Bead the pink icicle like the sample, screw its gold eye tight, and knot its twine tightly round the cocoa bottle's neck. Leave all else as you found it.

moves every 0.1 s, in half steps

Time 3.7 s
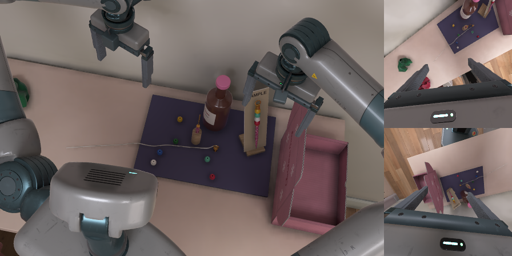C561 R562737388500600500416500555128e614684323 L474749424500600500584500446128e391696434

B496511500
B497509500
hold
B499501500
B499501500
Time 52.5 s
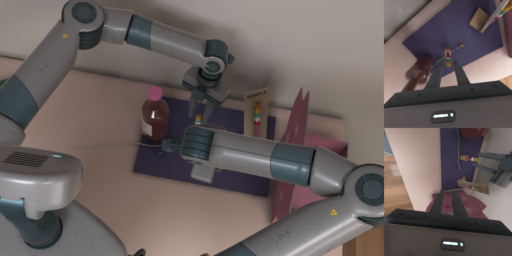C561 R537784381528591530531462587025e594700327 L525816431492599488584500445036e448730444

R470554551544574509500 L500482500
R470556551544572511500e466570591 L504466501501504498500
R472556553547570515500e464580584 L521454495502522493500
R474556552548568517500e462590576 L538452486506544490500
R472556551550566518500e461594572 L554464476507564488500
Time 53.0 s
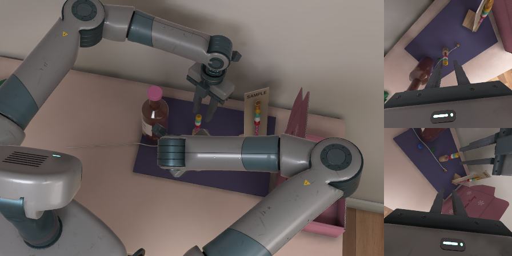C561 R531796392538583541571445545025e586715346 L529809430494599491574498433036e449727443

R474556550552566518500e449572575 L563482471509572487500
R474556550553564520500e438548574 L563510471511574487500
R472554553555562521500e430530574 L559538472512570489500
R472556551556558525500e426528566 L542570479510554491500
R472556551558556526500e427538562 L527596485507534494500
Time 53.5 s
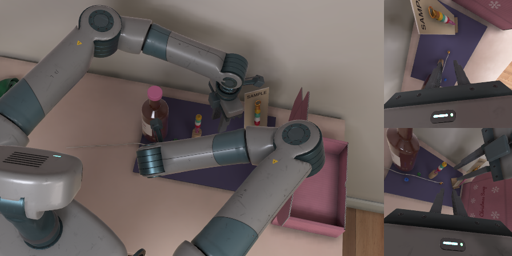C561 R526809403548571552587452487025e572726362 L542815424499600499534500406036e459729437

R472556551559554528500e428546558 L512612491503516497500e515548488
R472554553559554528500e429554553 L505614497e519572485
R472556551559552530500e424548550 L500612498e513578486
R475554548559548530500e427556539 L497606497e509582487
R477548541552538526500e447558528 L498584499
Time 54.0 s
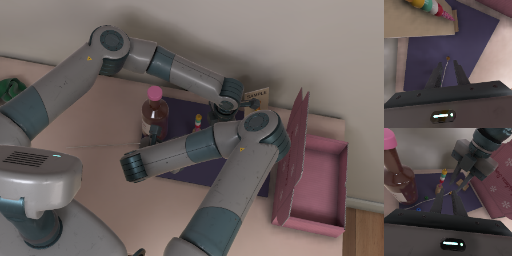C561 R521821415556558560579486440025e556737374 L543839424499600500530500405036e463743435

R483538531540528521500 L500558498
R490524517524516512500 L500532498
hold
hold
hold
hold
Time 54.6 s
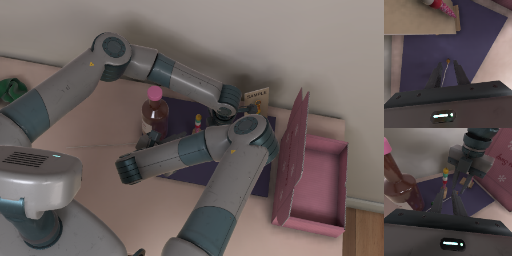C561 R519825418558553562573500432025e552745376 L543845424500600500530500405036e463749433

L499510496500502500500
L501524496
L501536496500504498500
L500538498500502498500
L498536500
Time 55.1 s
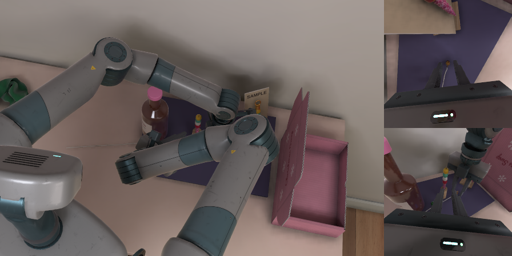C561 R519825418558553562573500432025e552745376 L543851424500600500529500404036e463752432

L498532499
L500520498
hold
hold
hold
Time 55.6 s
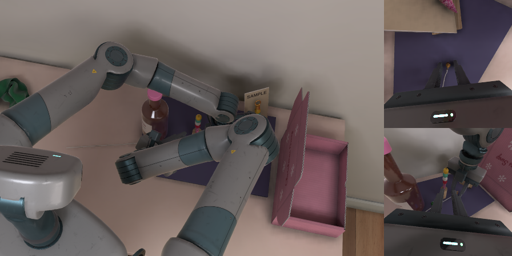C561 R519825418558553562573500432025e552745376 L543855424501600500529500404036e464755432

L498498499500500500473
hold
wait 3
L500498498500500500496
L500488498
L500472498
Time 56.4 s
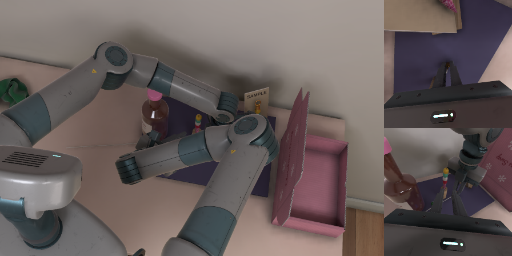C561 R519825418558553562573500432025e552745376 L543854424500600500529499404012e464755432

L500446498e500466508
L498420499e497448513
L498398499
L497386497
L498382499
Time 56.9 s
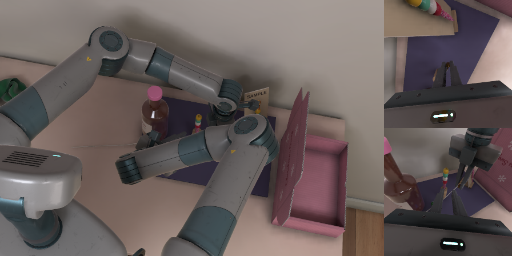C561 R519825418558553562573500432025e552745376 L543839424501600500529500404012e462744435

L498380499e496428509
L498380499
L499380496
L494382500
L485386504
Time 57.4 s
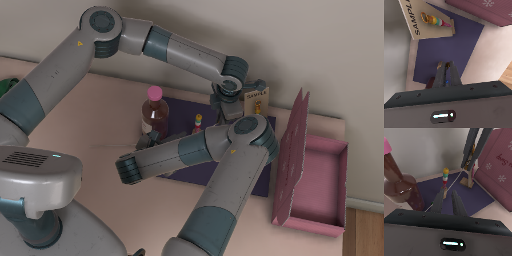C561 R519825418558553562573500432025e552745376 L542811424501600500529500404012e460729437

L468402512
L448426522e452452523
L433454530
L425476536
L428492533
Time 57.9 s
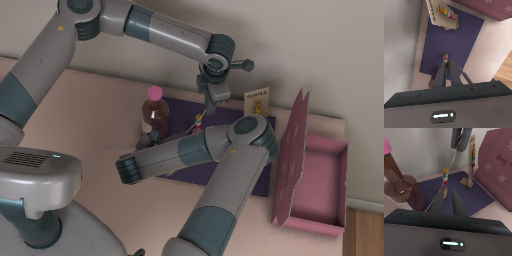C561 R519825418558553562573500432025e552745376 L531799430501600500529499404012e449720442

L441498528
L459500517
hold
hold
hold
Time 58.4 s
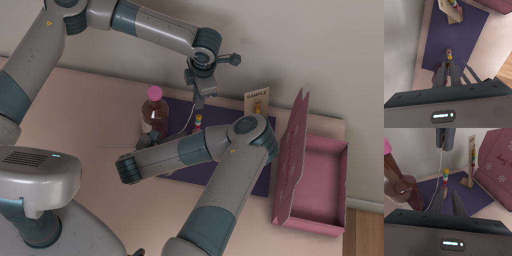C561 R519825418558553562573500432025e552745376 L524799433501600499529499404012e440720446

hold
hold
hold
L501498498
hold
hold
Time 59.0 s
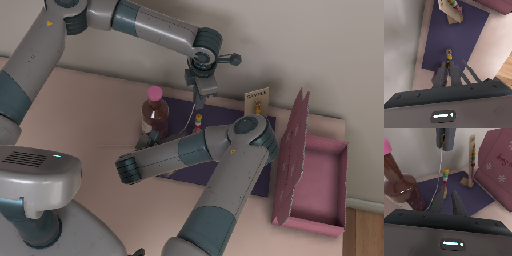C561 R519825418558553562573500432025e552745376 L524799433501600500529499404012e441720446

L501498496
hold
hold
R504506509
R509514520
R517522535
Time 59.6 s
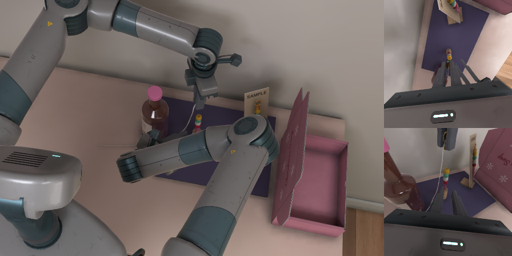C561 R520827420558553562573500432025e552745376 L525799433501600500529499404012e441720446

R520528545
R523530548
R524530545500498500500e503506497
R524526537
R523522531 L500498498500496500500
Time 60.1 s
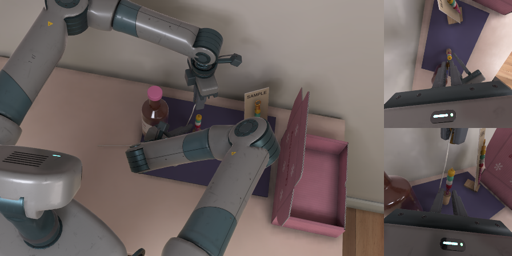C561 R525833430558553562573500432025e553747375 L525799433501600500529499404012e441720446

R521518524 L500498498500482500500
R519516518 L500498498500464500500
L500498498500436500500e505490497
R505504503500500500475 L500498498500410500500
R500500500 L499496496500392500500
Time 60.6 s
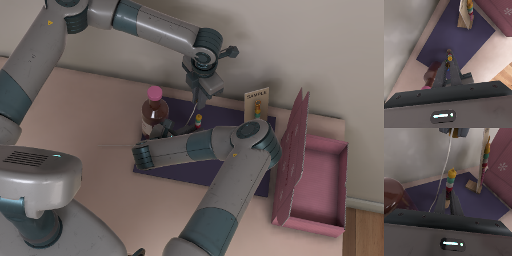C561 R528836433558553562573500432011e554748374 L525799433501600500564499423012e441718445

L497498497500384500500
L499498496500380500500e505492497
L500498498500378500500
L500498498500378500500e507484494
R500496498 L500498498500378500500
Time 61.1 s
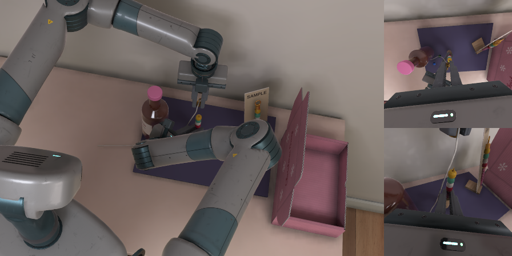C561 R528836433558553562573500432010e554748374 L525799433500600500600500500012e442715445

R500488498 L500498498500382500500
R500476498 L500498498498390500500
R500464498 L500498498500410500500
R500460498e506470500 L500498498500434500500e505492497
R500460498e506466500 L499498496500462500500
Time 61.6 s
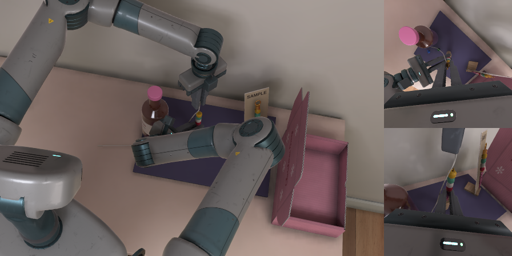C561 R528830433558553562573500432010e555745374 L525799433500600500577500563012e442713444

R500464498
R500476498
hold
L500498498
hold
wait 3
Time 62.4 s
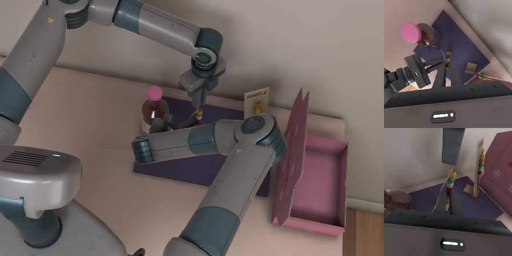C561 R528827433558553562573500432010e555741374 L525799433500600500575500566012e442712444

R501498496
hold
hold
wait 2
L504504491504500499500
L509508485506500499500
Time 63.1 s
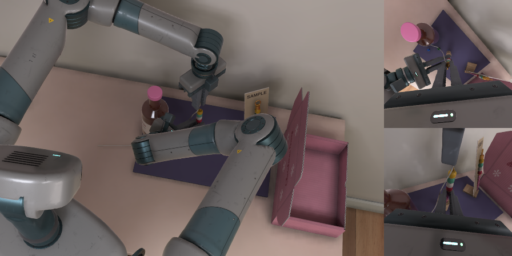C561 R528827433558553562573500432010e556741374 L525800432500600500575499566012e442712444

L510512483506500499500
L509512485
L506512490504500499500
L502512493
L500512498
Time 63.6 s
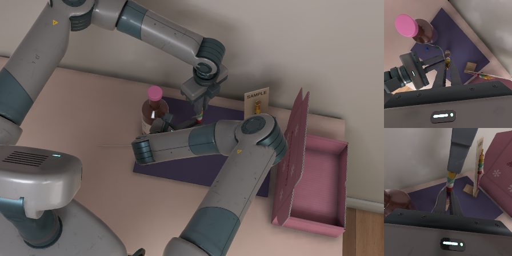C561 R528827433558553562573500432010e556741374 L526803430501600504575497566012e445713443

L500510498500502500500
L500506498498518500500
L499502496500540502500
L497500497500576502500
L497500497501608504500e499514502
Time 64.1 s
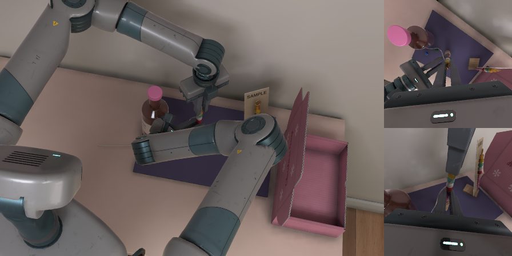C561 R528827433558553562573500432010e556742374 L527804430501600503590497543012e445715443

L497500497501628504500
L498500499501636506500
L498500499501640506500e499522504
L498500499501640506500
L496500499501640506500e500514502
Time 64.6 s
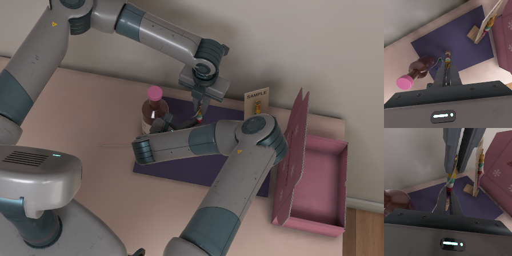C561 R528827433557553562573500432010e556741374 L526804431502600503585500448012e444718444

L496502499501640506500
L498500499501640506500
L498500500503640505500e506516500
L498500500503640505500
L498500500503640505500
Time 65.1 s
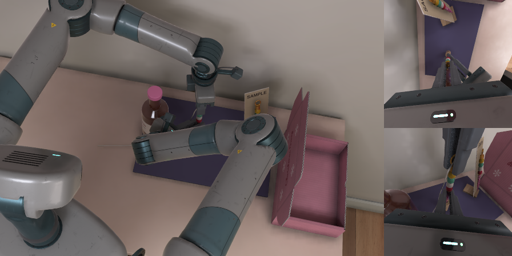C561 R528827433557553562573500432010e556741374 L526804431502600502499502400012e443720445

L498502499504640507500e508512498
L500502498504640507500
L500500500503640505500
L502500500503640505500e506512499
L500500498503640505500
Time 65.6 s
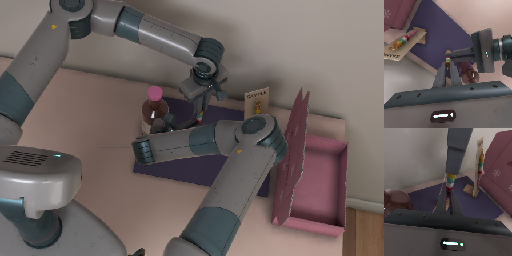C561 R528827433557553562573500432010e556741374 L526804431501600502414502449012e443723445

L500500498503640505500e508508498
L500500498503640505500
L501500498503640503500e506508499
L501502498503640503500
L501500496503640503500
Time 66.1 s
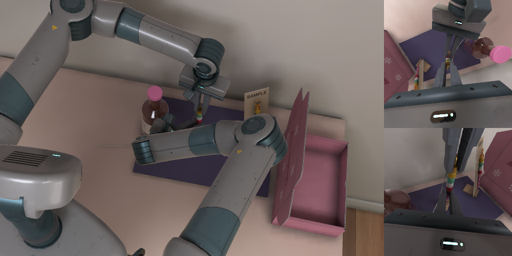C561 R528827433558553562573500432010e556742374 L527804431501600503411500546012e443724445

L499500496503640505500e504510499
L499500496503642505500
L499500496503642505500e504506499
L499500496501634504500
L499500496501594504500
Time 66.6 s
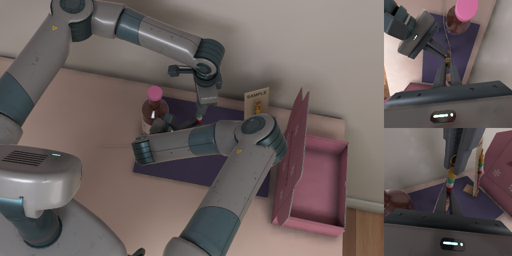C561 R528827433558553562573500432010e556741374 L527804431501600503492497600012e443725446

L499500496500550502500
hold
hold
hold
hold
R500496498500500500510 L500500498500482500500
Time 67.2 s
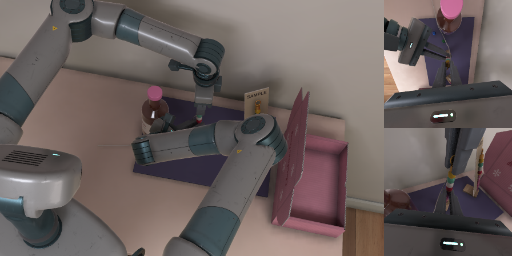C561 R528827433558553562573500432010e555741374 L527804431501600503505497600012e443726446

R500496500500500500509 L500500498500460500500e507496496
L500500498500424498500
L500496500499394496500
L500496500499372496500e503494497
R499500496 L498498500499364496500
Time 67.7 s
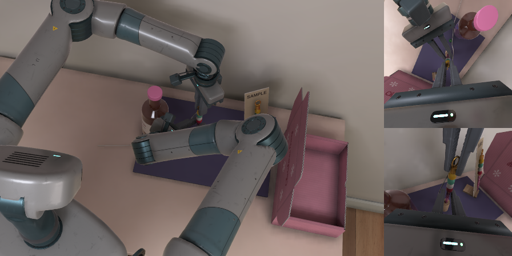C561 R528827433558553562573500432019e556741374 L527804431501600503443498582012e443725445

L498498500499362496500
L500496498499362496500
L500496500499362496500e504498499
R500500498 L498498500499362496500
L498498500499362496500e504494499
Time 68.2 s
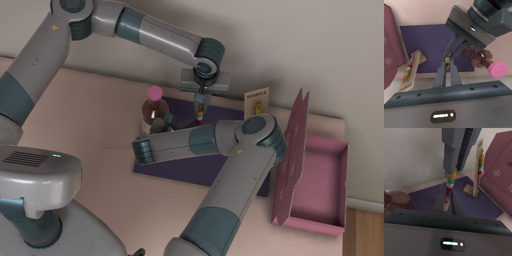C561 R528827433558553562573500432019e556741374 L527804431501600503400501496012e443723445

L498500499497362497500
L498498499497362497500e503490497
R500500498 L498498499497362497500
L498498499500362498500
L500496498498362499500
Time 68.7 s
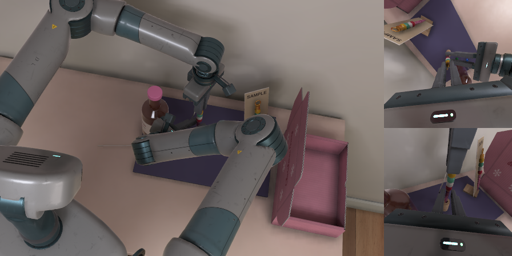C561 R528827433558553562573500432019e556742374 L526804431501600502450502413012e443722445

L499498496498362499500e505492497
R500500498 L499498496498362499500
L499498496500362498500
L499498496500362498500e505490497
L500498498500362498500
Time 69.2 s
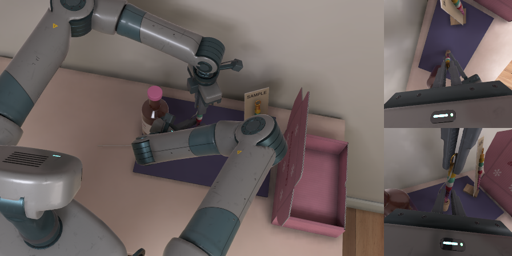C561 R528828433558553562573500432019e556742374 L526804431500600502547501412012e444720445

R500500498 L500498498498362499500
L500498498498362499500e505492497
L500498498498362499500
L501496498500362498500
R499500496 L500498498500362498500e507484494
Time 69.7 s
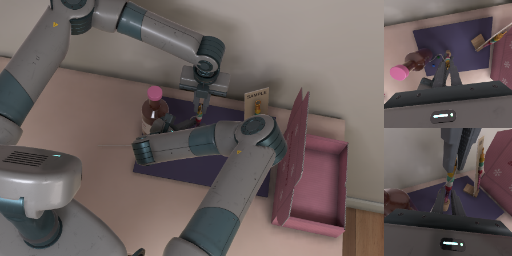C561 R528828433558553562573500432019e556742374 L526804431500600500599500483012e444717444

L501498498500362498500
L501496498500362498500
R500498498 L501498498498360500500
L502498500500368500500e511488493
L500498498500406500500
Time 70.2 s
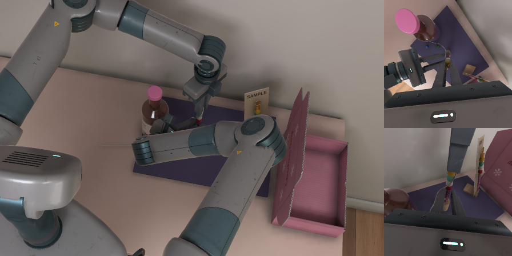C561 R528828433558553562573500432019e556742374 L527804431500600500567500574012e445714443

L500498498
hold
L500498498500496500500
hold
hold
R500498498500500500481 L500498498500518500500
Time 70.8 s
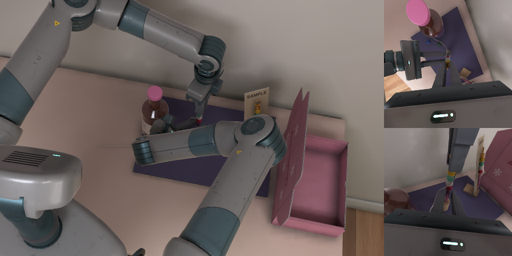C561 R528828433558553562573500432019e555742374 L527804431500600500550500587012e446712442

L499498496500540500500
L498498499500576500500e499512502
L497498497500606500500
L498498499500626500500
L497498497500634500500e497520505
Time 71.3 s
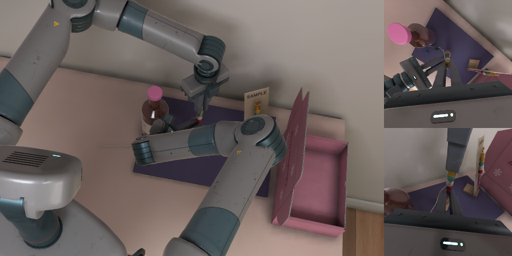C561 R528828433558553562573500432010e555742374 L527804431500600500583500556012e445715443

L498498499500638500500
L498498499500638502500
L496498499500638502500
L498498499500638502500e500516502
L496498501500638502500
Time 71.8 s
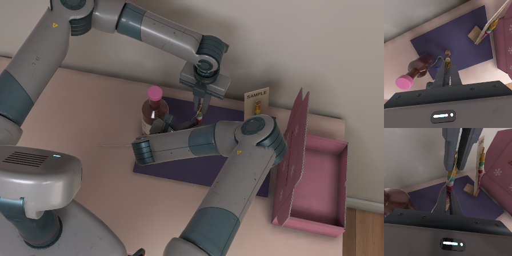C561 R528828433557553562573500432010e556742374 L527804431501600500587499451012e444719444

L498498500500638502500
L498498500502638501500e502518501
L498498500502638501500
L498498500502638501500
L498498500502638501500e504510499
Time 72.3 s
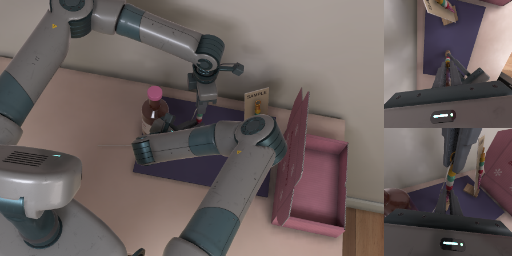C561 R528828433557553562573500432010e556742374 L527804432501600499505499400012e443722445

L498498500502638501500
L500498500502638501500
L500496500502638501500e508510498
L500498500502638501500
L500498500502640501500
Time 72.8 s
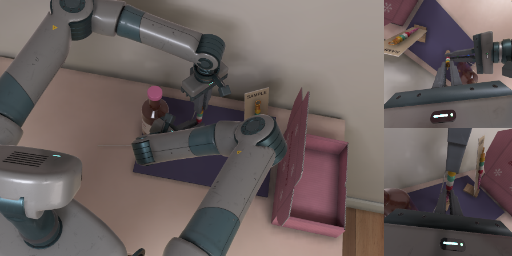C561 R528828433557553562573500432010e556742374 L527804432500600499418500442012e443724445

L500498498502640501500e506512499
L501498498502638500500
L501498498502638500500e504508499
L500498498502638500500
L500498498502638500500
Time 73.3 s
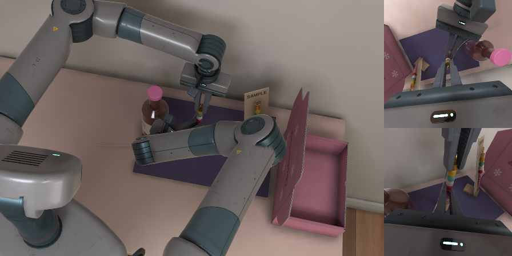C561 R528828433558553562573500432010e555742374 L527804432500600499408500539012e443726445

L500498498502638500500e506508499
L500498498502638500500
L499496496502638500500
L499496496502632500500e506508499
L499498496500594500500
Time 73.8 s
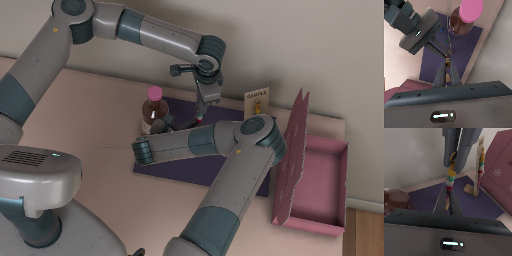C561 R528828433558553562573500432010e555742374 L527804431500600500483500599012e443728446

L500498498500550500500
L500496498500518500500
hold
hold
hold
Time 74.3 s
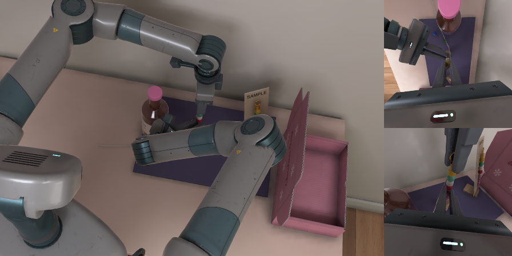C561 R528828433558553562573500432010e555742374 L527804431500600500505500600012e443728446

R500498498500500500510 L500498498500482500500
R500498498500500500509 L500498498500460500500
L500498498500422500500e504498499
L500498498502394500500
L500498498502374500500e505488497
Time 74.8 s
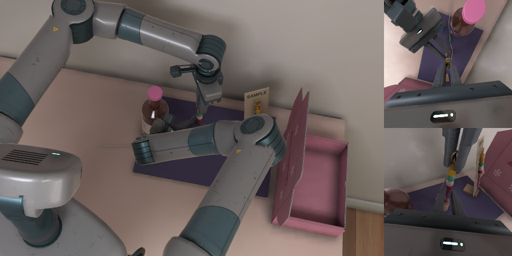C561 R528828433558553562573500432019e555742374 L527804432500600500460500592012e443727446

L500500498500366500500
L500498500500362500500
L500496500500362498500e504498499
L498496500500362500500
L498498499500362500500e501490498
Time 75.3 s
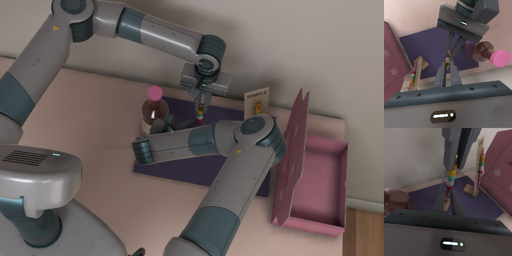C561 R528828433558553562573500432019e555742374 L527804432500600500401500516012e443725445

L498498499500362500500
L498498499500362500500
L497496497500362500500
L497498497500362500500e502494500
L497498497500362500500
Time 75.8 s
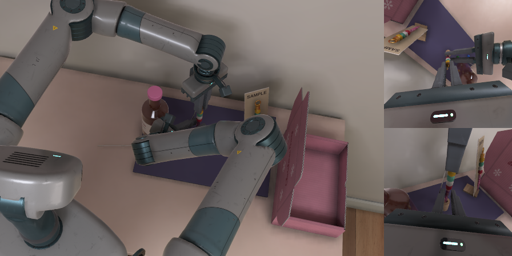C561 R528828433558553562573500432019e556742374 L527804432500600500434500425012e443724445

L499498496500362500500e503488497
L497500497500362500500
L499498496500362500500e503490497
L499496496500362500500
L499498496500362500500e505490497
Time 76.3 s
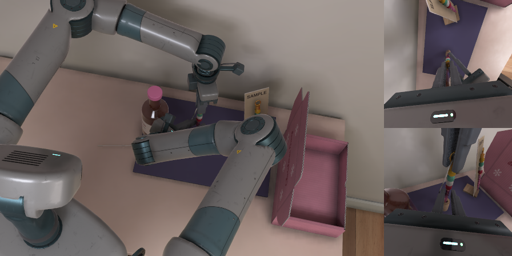C561 R528828433558553562573500432019e555742374 L526804432500600500518500402012e444721445

L499498496500362500500
L499498496500360498500e505484495
L499496496500360498500
L499498496500362498500
L501496496500362500500
